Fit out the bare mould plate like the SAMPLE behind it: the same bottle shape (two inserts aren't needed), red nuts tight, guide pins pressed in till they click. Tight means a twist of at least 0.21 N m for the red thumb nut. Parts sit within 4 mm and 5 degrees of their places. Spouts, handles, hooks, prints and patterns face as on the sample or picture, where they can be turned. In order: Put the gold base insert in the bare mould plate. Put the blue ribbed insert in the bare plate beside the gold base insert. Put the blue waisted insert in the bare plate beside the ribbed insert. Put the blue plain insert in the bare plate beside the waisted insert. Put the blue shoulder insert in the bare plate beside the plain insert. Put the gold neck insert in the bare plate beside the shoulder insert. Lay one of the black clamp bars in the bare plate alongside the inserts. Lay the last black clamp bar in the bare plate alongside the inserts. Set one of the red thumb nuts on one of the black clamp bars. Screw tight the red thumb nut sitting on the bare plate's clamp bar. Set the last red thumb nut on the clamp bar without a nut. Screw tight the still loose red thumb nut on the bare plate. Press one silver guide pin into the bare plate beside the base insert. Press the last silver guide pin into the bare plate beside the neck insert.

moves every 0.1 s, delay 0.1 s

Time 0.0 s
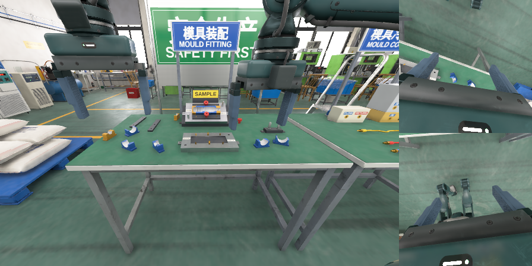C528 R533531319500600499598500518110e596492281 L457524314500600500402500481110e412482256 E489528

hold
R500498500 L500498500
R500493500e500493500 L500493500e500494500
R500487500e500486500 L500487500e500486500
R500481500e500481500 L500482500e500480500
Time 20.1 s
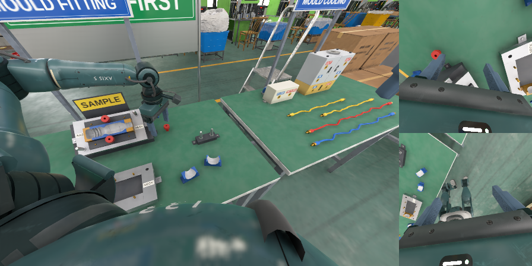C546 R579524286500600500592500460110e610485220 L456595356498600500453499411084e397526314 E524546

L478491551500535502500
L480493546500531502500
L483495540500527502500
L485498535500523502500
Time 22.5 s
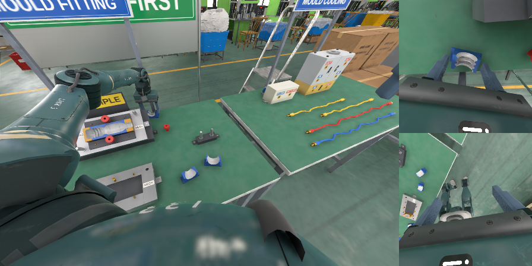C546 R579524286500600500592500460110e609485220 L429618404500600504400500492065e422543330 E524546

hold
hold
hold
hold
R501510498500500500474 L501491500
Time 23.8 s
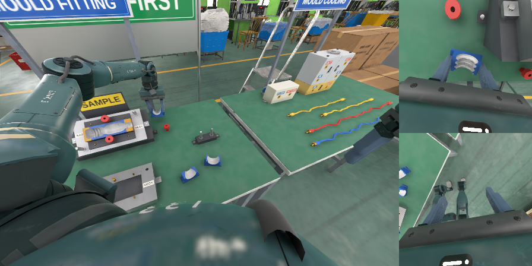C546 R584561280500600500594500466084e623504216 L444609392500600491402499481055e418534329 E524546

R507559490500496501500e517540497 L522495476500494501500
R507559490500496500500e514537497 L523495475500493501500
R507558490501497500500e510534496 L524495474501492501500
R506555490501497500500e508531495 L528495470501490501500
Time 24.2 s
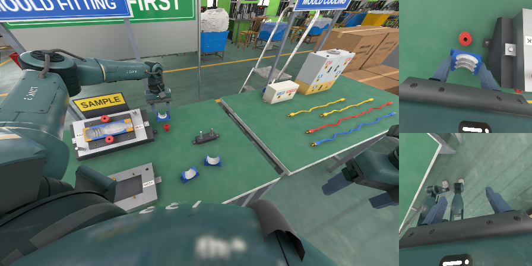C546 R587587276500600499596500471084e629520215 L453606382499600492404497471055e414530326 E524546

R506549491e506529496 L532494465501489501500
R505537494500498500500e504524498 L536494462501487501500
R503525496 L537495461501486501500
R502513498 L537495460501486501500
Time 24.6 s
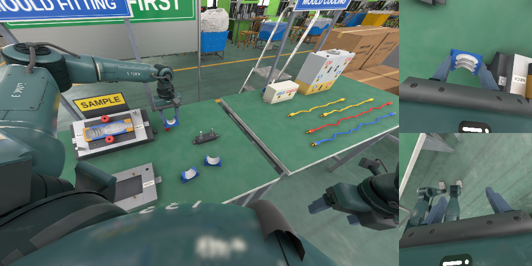C546 R589606272500600500597500474084e631530214 L468604367498600494411496455055e413527325 E524546

L538495460501486501500
R500500500 L538495460501486501500
L537495460501486501500e521489507
L537495460502486500500
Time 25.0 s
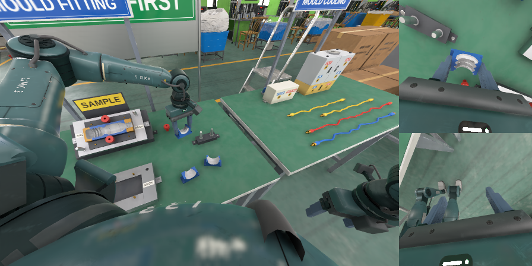C546 R590609272500600500597500474084e631530214 L484602349497600496422495438055e420523328 E524546

L538495460502486500500
L538495460501486501500
L538495460501486501500
L537496460502486500500e541489504
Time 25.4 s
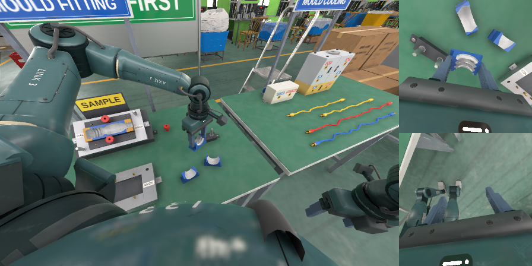C546 R590609272500600500597500474084e631530214 L501600332496600498436496423055e435519331 E524546

L537496460502486500500e543489502
L535495462502487500500e542490500
L531496467501488500500e541492497
L524497475501491500500
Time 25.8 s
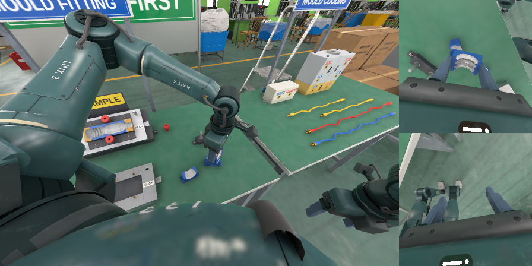C546 R590608272500600500597500474084e631530214 L516598316496600501453499412055e453515331 E524546

L516498483501494500500
L508498491
L503499497500499499500
hold
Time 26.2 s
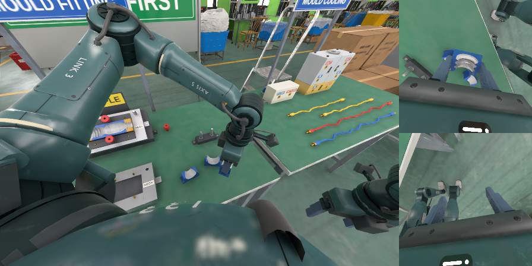C546 R590608272500600500597500474084e631530214 L522598309495600502460500409055e459514330 E524546

hold
B500500501
B499502506
B498506516
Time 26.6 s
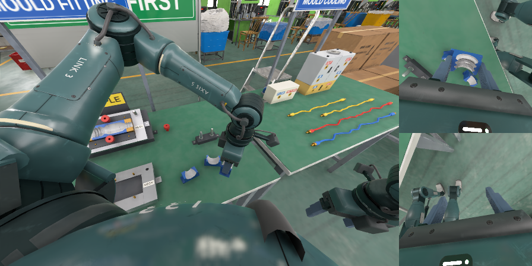C546 R589608272500600500597500474084e631530214 L522598309496600502460500408055e459514331 E524546

B496510527
B494513538
B493516549
B492519558
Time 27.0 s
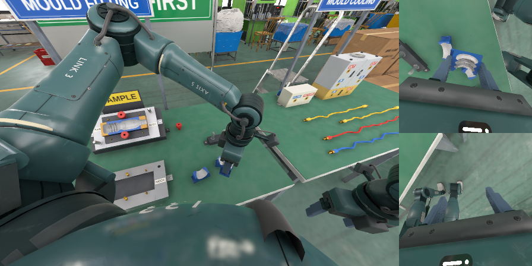C546 R590608272500600500597500474084e631530215 L522598309496600502460500408055e459514331 E524546

B491522564
B489524570
B488525575
B488525578
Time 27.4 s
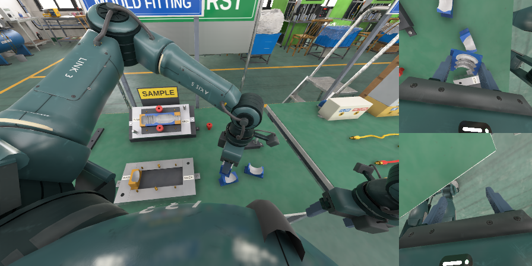C546 R590608272500600500597500474084e631530214 L522598309496600502460500408055e459514330 E524546

B488526578
B488526577
B489525575
B490523570
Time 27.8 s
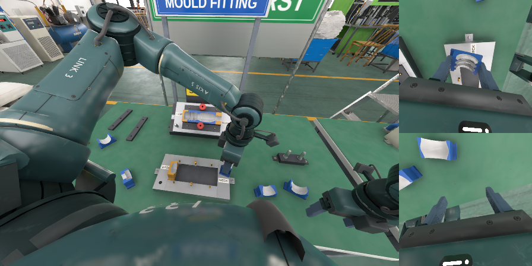C546 R590608272500600500597500474084e631530214 L522598309496600502460500408055e459514330 E524546

L500499500500500501500 B491521564
B491519557
B493516548
B495513538
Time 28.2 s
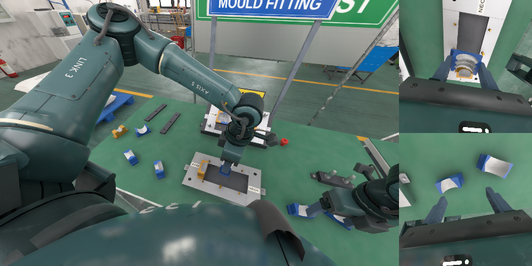C546 R590608272500600500597500474084e631530214 L522598309496600502460500408055e459514330 E524546

B496509528
B497505517
hold
hold
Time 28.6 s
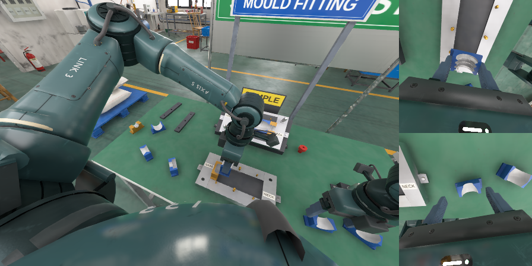C546 R590608272500600500597500474084e631530214 L522598309496600502460500408055e459514331 E524546

L501500500
hold
hold
L500508500
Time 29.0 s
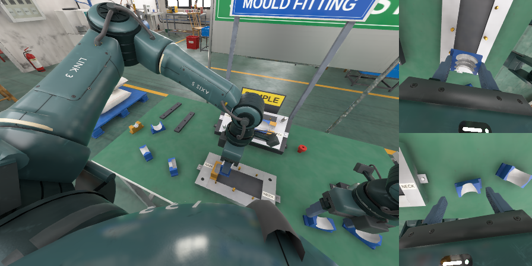C546 R590608272500600500597500474084e631530214 L522598309495600502460500408055e459514330 E524546

L500518500
L499523501
L499524502
L499522501
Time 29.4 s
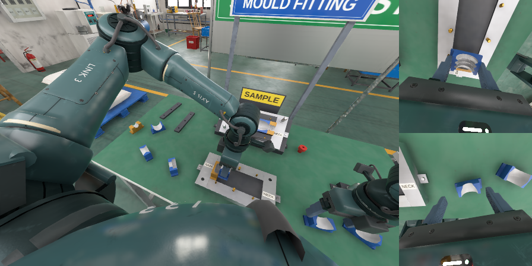C546 R590608272500600500597500474084e631530214 L522607310495600502460500409055e461519332 E524546

L498518500
L499513500
L499510501
L499506501
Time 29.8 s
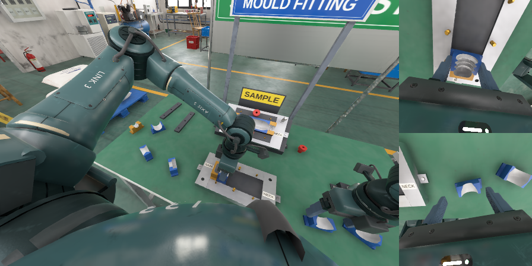C546 R590608272500600500597500474084e631530214 L521613310495600502460500408055e462522332 E524546

L498504501
hold
L499501500500500500500
hold
hold
L500500500
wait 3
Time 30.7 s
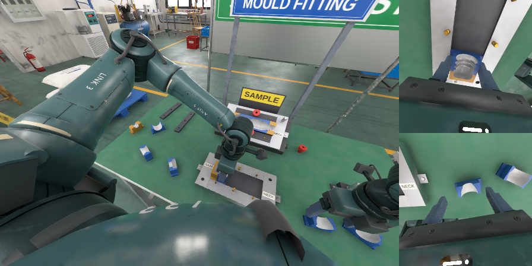C546 R590608272500600500597500474084e631530214 L521614310496600502459500409055e462523333 E524546

L500500500500500500511
hold
hold
hold
L500496500500500500518
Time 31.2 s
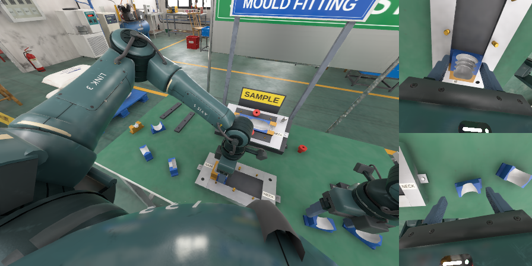C546 R590608272500600500597500474084e631530214 L521614310496600502459500409066e462523333 E524546

L499488500
R500499499 L493481502500495499500
L477481507500483499500
L463486512499471499500
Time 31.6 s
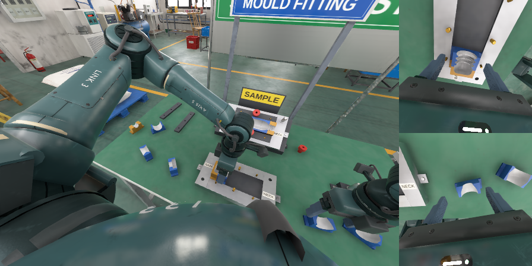C546 R590608272500600500597500474084e631530214 L519609311496600501465500406084e455519333 E524546

L455494515499460498500
L451500516500454498500e445496494
L450502516501452499500
R500500500 L449502517501456499500e436511486
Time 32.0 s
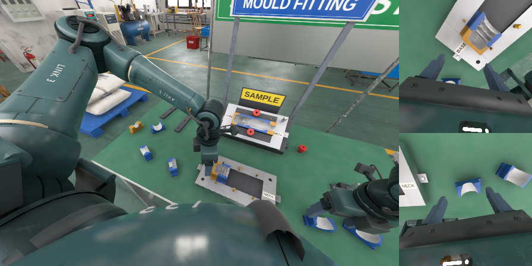C546 R590608272500600500597500474084e631530214 L499606317499600500525500403084e431518330 E524546

L446502518500467499500e429527480
L443502518500480500500e432527472
L443502519500491500500e437525464
L443502519e443524458
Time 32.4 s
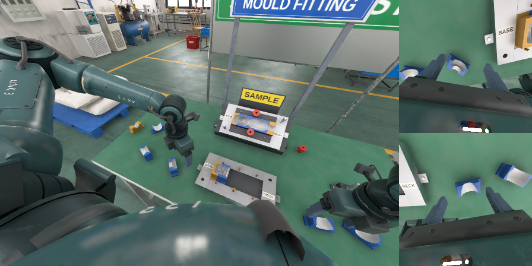C546 R590608272500600500597500474084e631530214 L476607324501600500563499422084e401529318 E524546

L443502519
L445502518
L449502516501500501500
L456501514
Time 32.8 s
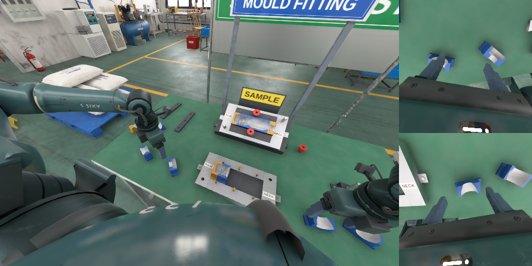C546 R590608272500600500597500474084e631530214 L452608332501600500564499423084e383537299 E524546

L467501511
L480501507
L491500503
hold
